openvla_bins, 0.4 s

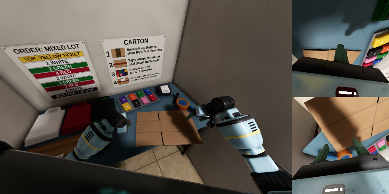R 317 138 628, -19 51 84, -98 -20 -9, 76. L -127 204 663, 12 48 87, -11 -86 49, 0. Base. Head 9 41. Camera 650, 0 -75 -66

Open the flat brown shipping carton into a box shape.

150 142 163 152 119 116 176 145 119 139 127 124 139 0 128 128 128 128 128
